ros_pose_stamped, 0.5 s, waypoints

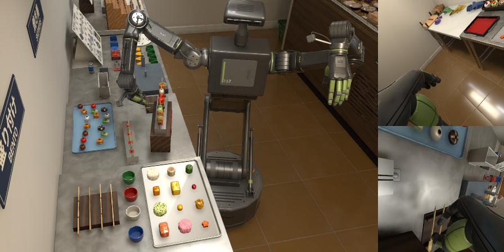R 124 -454 74, -24 69 -69, -61 -66 -44, 6, tips 15 32 124, 15 62 125, 6 44 74, -10 40 66, -21 39 60. L 481 290 431, 0 0 -100, -100 0 0, 96, tips 15 12 123, 21 -106 124, 4 -106 125, -13 -107 122, -28 -104 102. Base. Camera 1628 -174 1161, -78 -3 -63, -6 100 3
right_pose: {position: {x: 0.1240, y: -0.4537, z: 0.0739}, orientation: {x: -0.880, y: 0.262, z: 0.232, w: 0.321}}
right_gripper: {position: 0.0064}
right_thumb: {thumb_x: 0.0154, thumb_y: 0.0315, thumb_z: 0.1243}
right_index: {index_x: 0.0155, index_y: 0.0622, index_z: 0.1253}
right_middle: {middle_x: 0.0064, middle_y: 0.0436, middle_z: 0.0741}
right_ring: {ring_x: -0.0096, ring_y: 0.0404, ring_z: 0.0661}
right_little: {little_x: -0.0210, little_y: 0.0390, little_z: 0.0596}
left_pose: {position: {x: 0.4806, y: 0.2901, z: 0.4314}, orientation: {x: 0.707, y: -0.707, z: 0.000, w: 0.001}}
left_gripper: {position: 0.0960}
left_thumb: {thumb_x: 0.0151, thumb_y: 0.0120, thumb_z: 0.1231}
left_index: {index_x: 0.0211, index_y: -0.1056, index_z: 0.1242}
left_middle: {middle_x: 0.0040, middle_y: -0.1062, middle_z: 0.1253}
left_ring: {ring_x: -0.0125, ring_y: -0.1069, ring_z: 0.1215}
left_little: {little_x: -0.0281, little_y: -0.1044, little_z: 0.1022}
base: {forward: 0.0000, left: 0.0000, turn_left: 0.000}

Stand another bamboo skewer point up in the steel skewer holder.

right_pose: {position: {x: 0.0536, y: -0.4367, z: 0.0608}, orientation: {x: -0.746, y: 0.520, z: 0.324, w: 0.260}}
right_thumb: {thumb_x: 0.0154, thumb_y: 0.0316, thumb_z: 0.1243}
right_index: {index_x: 0.0154, index_y: 0.0623, index_z: 0.1252}
right_middle: {middle_x: 0.0063, middle_y: 0.0436, middle_z: 0.0742}
right_ring: {ring_x: -0.0096, ring_y: 0.0405, ring_z: 0.0655}
right_little: {little_x: -0.0207, little_y: 0.0389, little_z: 0.0596}
left_pose: {position: {x: 0.4806, y: 0.2899, z: 0.4314}, orientation: {x: 0.707, y: -0.707, z: 0.000, w: 0.001}}
